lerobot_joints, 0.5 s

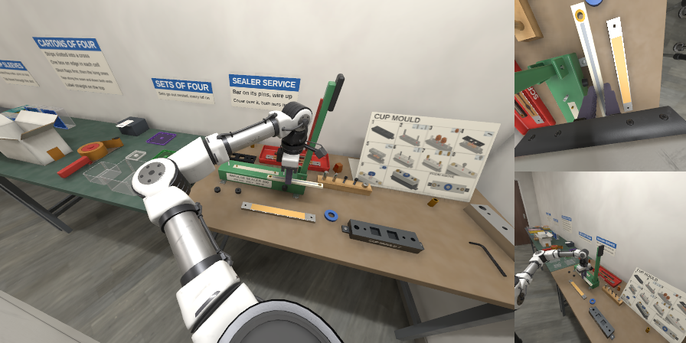R joints -61 98 76 107 -104 -100 40, 702 49 924, -1 -3 -100, -100 -4 1, 15. Torso joints 534. Base. Camera 251 25 1335, 73 22 -65, 29 -96 0
{"j1.pos": -61.0, "j2.pos": 98.1, "j3.pos": 76.3, "j4.pos": 106.8, "j5.pos": -103.5, "j6.pos": -99.6, "j7.pos": 39.7, "grip.pos": 13, "t1.pos": 534.2, "forward.pos": 0.0, "left.pos": 0.0, "turn_left.pos": 0.0}

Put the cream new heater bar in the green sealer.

{"j1.pos": -66.2, "j2.pos": 96.6, "j3.pos": 78.4, "j4.pos": 91.0, "j5.pos": -98.5, "j6.pos": -100.6, "j7.pos": 61.3, "grip.pos": 0, "t1.pos": 533.3, "forward.pos": 0.2, "left.pos": 0.0, "turn_left.pos": 0.0}
